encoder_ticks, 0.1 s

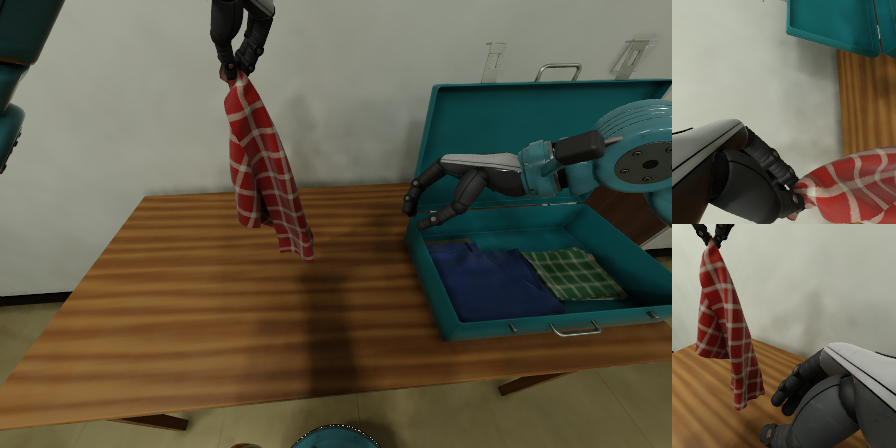R joints 65 61 -40 129 89 -63 56, 416 -125 347, -21 61 -77, 95 32 0, 20, tips 15 29 124, 21 64 125, 4 65 125. L joints 110 23 -55 96 59 -108 12, 536 136 512, 29 41 -86, -82 58 0, 0, tips 15 -37 125, 22 -50 125, 4 -51 126. Torso joints 299. Base. Head 0 46. Camera 152 0 596, 70 0 -72, 0 -100 0
2783,2741,1592,3515,3058,1329,2689,20,15,29,124,21,64,125,4,65,125,3295,2314,1418,3137,2723,814,2187,0,15,-37,125,22,-50,125,4,-51,126,299,0,0,2048,2048,2568

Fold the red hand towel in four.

2783,2741,1592,3516,3058,1329,2689,20,15,29,125,21,65,125,4,65,125,3295,2314,1418,3136,2724,814,2187,0,16,-49,121,21,-43,122,4,-48,124,299,0,0,2048,2048,2567
